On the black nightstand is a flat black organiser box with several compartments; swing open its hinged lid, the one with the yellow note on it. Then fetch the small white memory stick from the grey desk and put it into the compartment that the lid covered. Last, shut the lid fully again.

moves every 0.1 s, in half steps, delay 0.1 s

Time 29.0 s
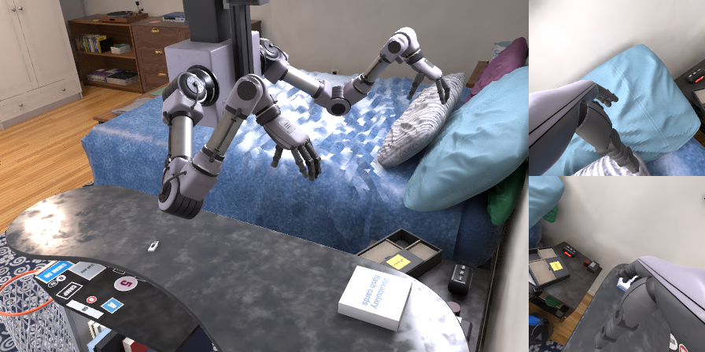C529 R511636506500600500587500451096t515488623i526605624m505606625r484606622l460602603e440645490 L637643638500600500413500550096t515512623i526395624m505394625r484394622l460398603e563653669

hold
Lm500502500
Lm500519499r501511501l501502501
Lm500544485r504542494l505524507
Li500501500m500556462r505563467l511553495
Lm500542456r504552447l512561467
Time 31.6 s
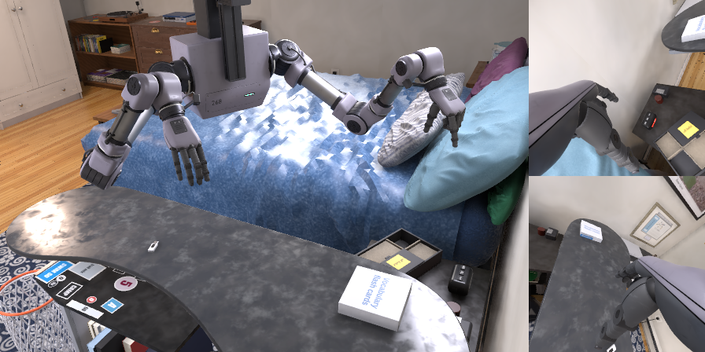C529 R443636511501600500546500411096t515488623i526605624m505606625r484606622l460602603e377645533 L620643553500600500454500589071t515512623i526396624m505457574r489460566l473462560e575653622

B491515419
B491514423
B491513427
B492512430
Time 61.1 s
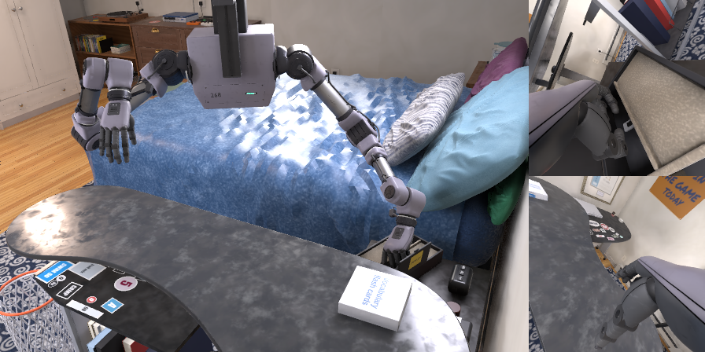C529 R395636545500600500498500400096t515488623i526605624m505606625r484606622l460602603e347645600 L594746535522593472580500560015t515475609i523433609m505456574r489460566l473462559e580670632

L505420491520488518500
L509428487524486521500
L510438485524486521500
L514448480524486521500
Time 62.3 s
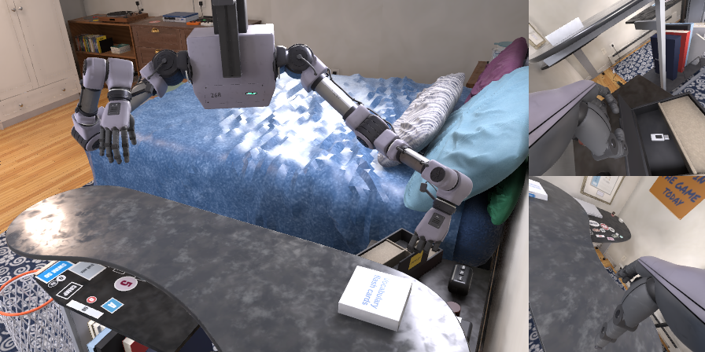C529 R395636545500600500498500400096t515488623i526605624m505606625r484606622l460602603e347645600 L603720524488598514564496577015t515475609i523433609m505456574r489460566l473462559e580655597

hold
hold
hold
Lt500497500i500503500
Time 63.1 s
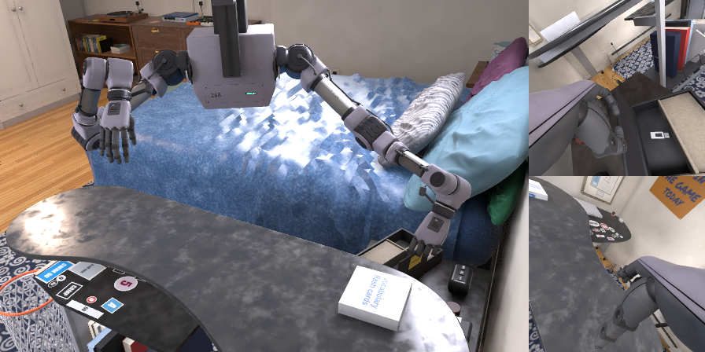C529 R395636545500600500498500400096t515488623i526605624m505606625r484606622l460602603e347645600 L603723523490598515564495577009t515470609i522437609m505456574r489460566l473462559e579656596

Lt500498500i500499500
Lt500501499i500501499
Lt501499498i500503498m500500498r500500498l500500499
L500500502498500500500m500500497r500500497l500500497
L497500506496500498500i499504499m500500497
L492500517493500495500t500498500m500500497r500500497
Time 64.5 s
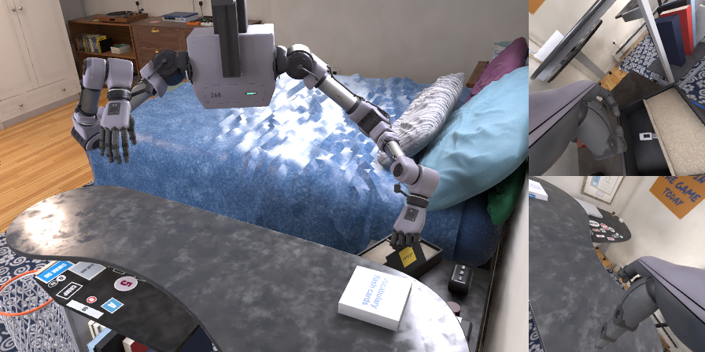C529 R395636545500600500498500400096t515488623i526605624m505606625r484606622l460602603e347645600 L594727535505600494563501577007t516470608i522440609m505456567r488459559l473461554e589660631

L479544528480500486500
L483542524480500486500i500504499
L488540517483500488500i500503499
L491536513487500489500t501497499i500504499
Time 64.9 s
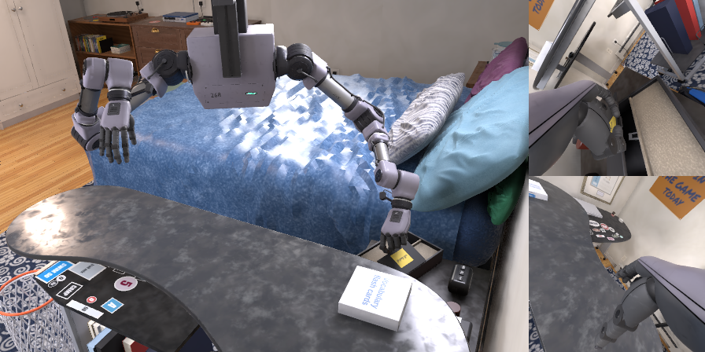C529 R395636545500600500498500400096t515488623i526605624m505606625r484606622l460602603e347645600 L590736541516597480564506577006t515469608i522440610m505456567r488459559l473461554e586663643

L495530509489502491500
L497524506491502493500i500503499
L498520504493500495500m500500501r500500501
L498516502496498496500
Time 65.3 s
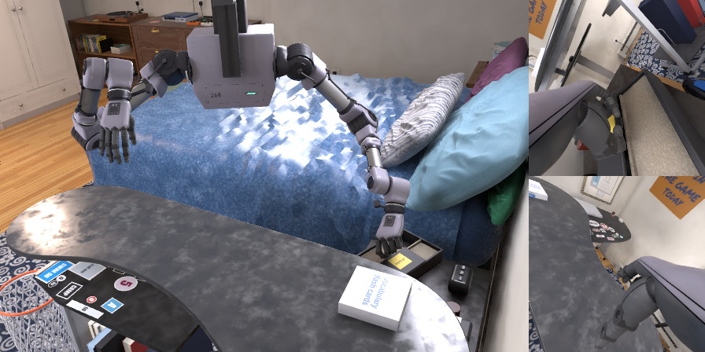C529 R395636545500600500498500400096t515488623i526605624m505606625r484606622l460602603e347645600 L589742542522593471565508576006t515469608i522441610m505456567r488459559l473461554e582667647

L498510502496500496500l500500501
L498510502
L500512504498500498500
L500512504
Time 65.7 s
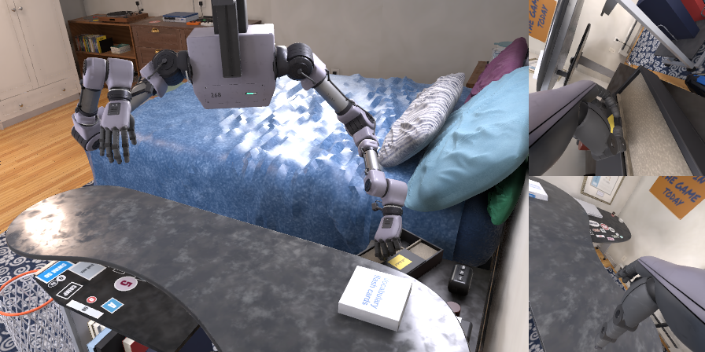C529 R395636545500600500498500400096t515488623i526605624m505606625r484606622l460602603e347645600 L589743542524592468565509576007t515470608i522441609m505456568r488459560l473461555e580669648

hold
Ll500500499
Lm500500499r500500499
Li500503500
L498500502500500500500
hold
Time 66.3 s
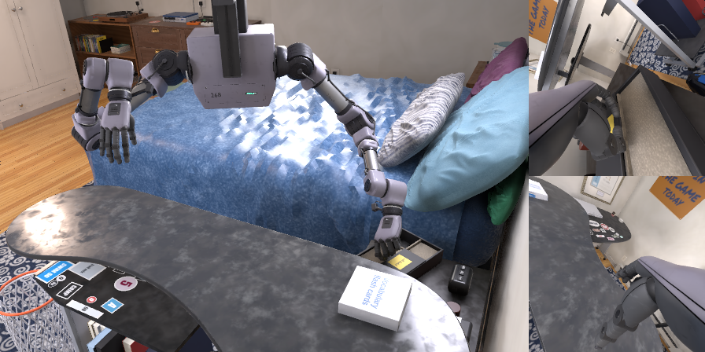C529 R395636545500600500498500400096t515488623i526605624m505606625r484606622l460602603e347645600 L589744542524591467565510575007t515470608i522441609m505456567r488459559l473461554e580669648

L498502500t501495499
hold
L500500500t501496499i500503499
hold
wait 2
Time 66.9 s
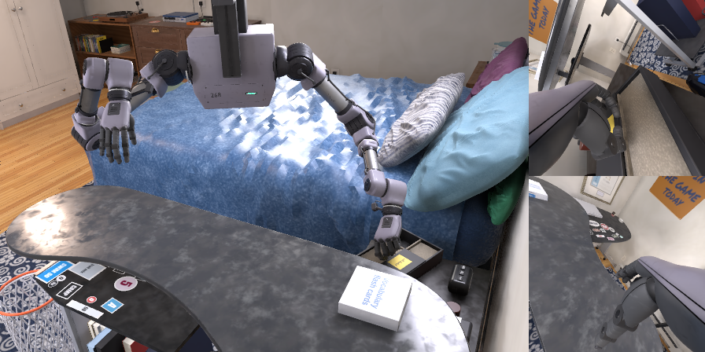C529 R395636545500600500498500400096t515488623i526605624m505606625r484606622l460602603e347645600 L588743542524591467565510575006t515470608i522441610m505456567r488459559l473461554e580669648

L500502500t501497499i500502499
L500506502t500499500i500501500
L498510502502500500500t500501500i500499500
L498510502
Lt500502500i500498500
hold
L500508502t501505501i501495501
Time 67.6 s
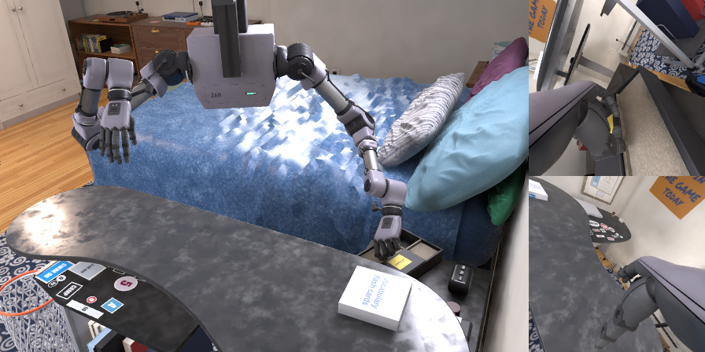C529 R395636545500600500498500400096t515488623i526605624m505606625r484606622l460602603e347645600 L588744542525591468565509575007t514470607i522440609m505456567r488459559l473461554e579669648

Lt501510503i501492500m500500503r500501502l500501502
Lt501512502i501489500m500500505r500501504l500501504
Lt500510500i501489500m500500506r500501505l500501504
Lt500509503i501488502r500500504l500500503
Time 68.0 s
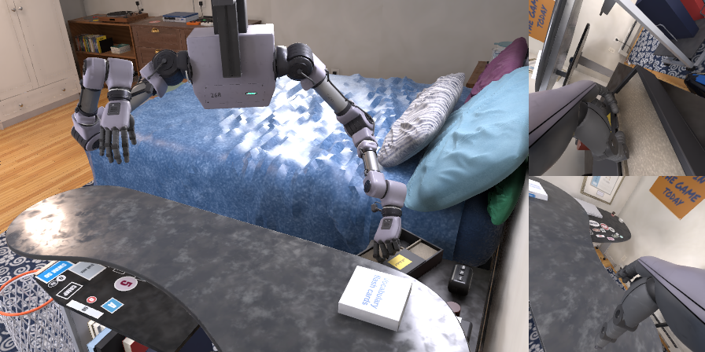C529 R395636545500600500498500400096t515488623i526605624m505606625r484606622l460602603e347645600 L588745543525591468565509576022t515481609i523430609m505456570r489460562l473462557e579670648

Lt500507505i501487505m500500503r500500503l500500502
Lt500504504i501488506
Li501490505
hold
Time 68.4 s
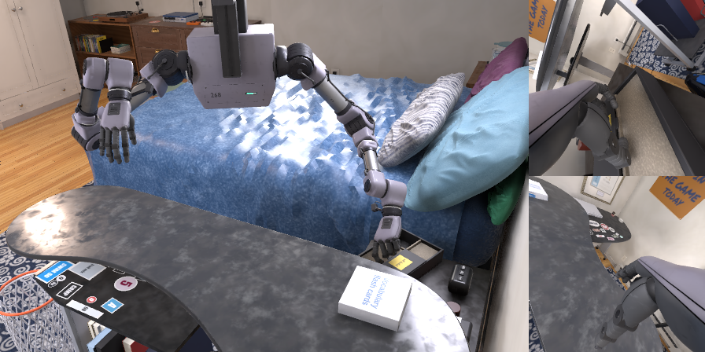C529 R395636545500600500498500400096t515488623i526605624m505606625r484606622l460602603e347645600 L588744543524591468565509575035t515488613i524419613m505456574r489460566l473462559e579669648

L498504502
L496502502
L494492505i500496502
L494478505i500498501
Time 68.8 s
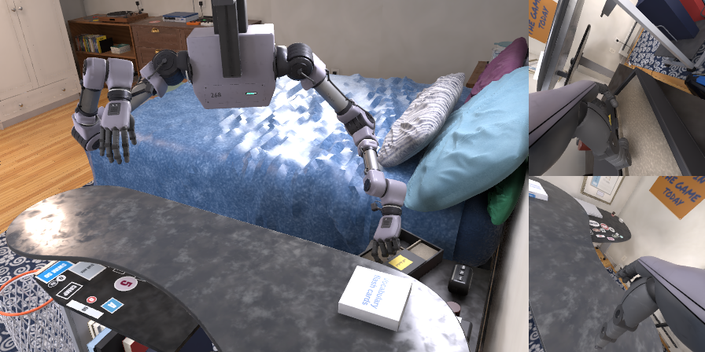C529 R395636545500600500498500400096t515488623i526605624m505606625r484606622l460602603e347645600 L588744543524591467565510575038t515488613i524414616m505456574r489460566l473462559e580669649

L494460501504500502500i500504499
L491446495507500505500i499506498
L493430487515500510500
L494424481522500518500
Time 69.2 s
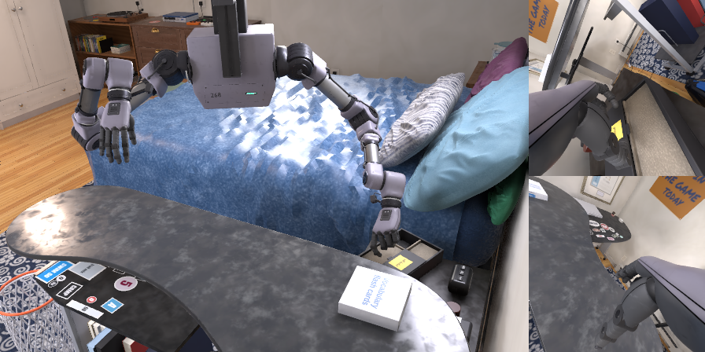C529 R395636545500600500498500400096t515488623i526605624m505606625r484606622l460602603e347645600 L587737543523592470565509576037t515488613i524416615m505456574r489460566l473462559e584665650

L495422476526500519500
L494426479526500519500
L494436483522500516500
L494448487515500510500
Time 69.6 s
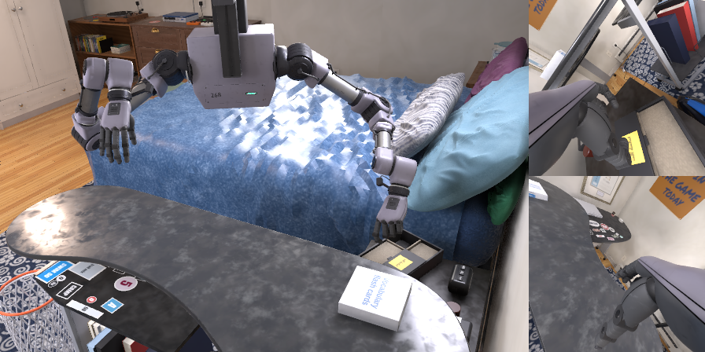C529 R395636545500600500498500400096t515488623i526605624m505606625r484606622l460602603e347645600 L585720539510599488564503577036t515488613i524419615m505456574r489460566l473462559e594654643

L497472494507500505500
L498490498
hold
hold
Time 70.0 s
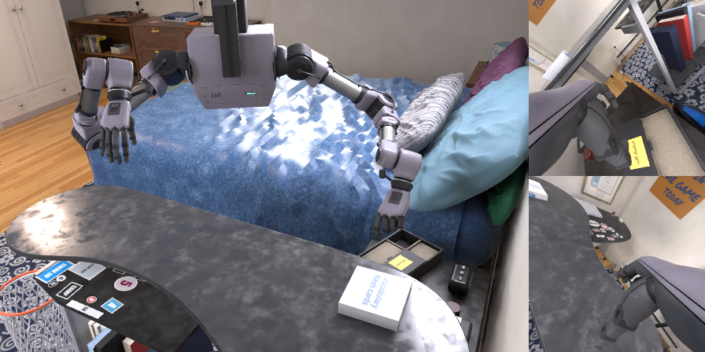C529 R395636545500600500498500400096t515488623i526605624m505606625r484606622l460602603e347645600 L584714538507599492564502577036t515488613i524419615m505456574r489460566l473462559e597650639

hold
hold
hold
hold
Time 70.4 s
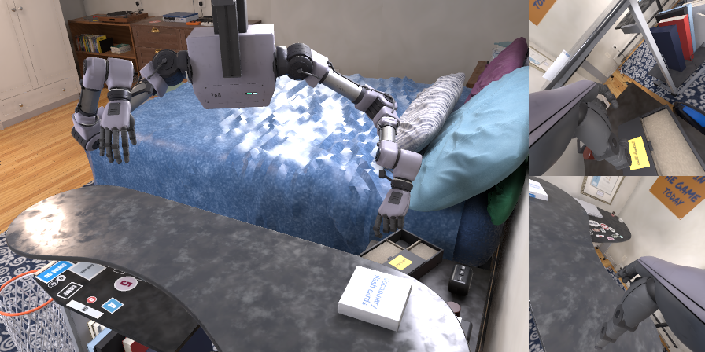C529 R395636545500600500498500400096t515488623i526605624m505606625r484606622l460602603e347645600 L584714538507599492564502577036t515488613i524419615m505456574r489460566l473462559e597650639

hold
hold
hold
hold
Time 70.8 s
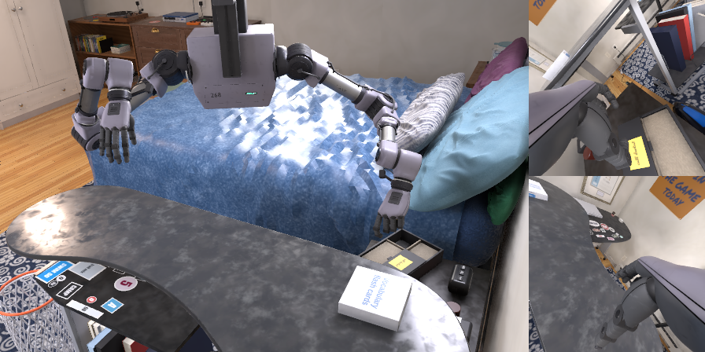C529 R395636545500600500498500400096t515488623i526605624m505606625r484606622l460602603e347645600 L584714538507599492564502577036t515488613i524419615m505456574r489460566l473462559e597650639

done
